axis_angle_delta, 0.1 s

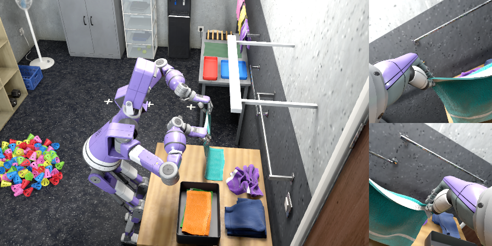R 511 -76 1103, 43 12 -90, 90 -14 41, 0, tips 15 37 125, 22 52 126, 4 50 125, -12 47 122. L 531 152 1121, 40 -19 -90, -91 1 -41, 0, tips 15 -41 124, 22 -51 126, 4 -47 125, -12 -47 121. Base. Camera 391 -1412 2391, 0 75 -66, 100 2 2

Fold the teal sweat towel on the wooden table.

right position: -1.8 0.1 -2.1; rotation: -0.07 0.99 0.12 3.8; thumb: 0.6 3.8 -1.9; index: -0.4 -2.4 -1.2; middle: 0.1 -0.9 -0.5; ring: 0.0 0.0 0.0
left position: -1.8 0.1 -2.2; rotation: 0.23 0.96 -0.14 3.7; thumb: 0.5 -3.6 -2.0; index: -0.4 2.4 -1.2; middle: 0.1 1.0 -0.6; ring: 0.0 0.0 0.0
base: 0.0 0.0 0.0
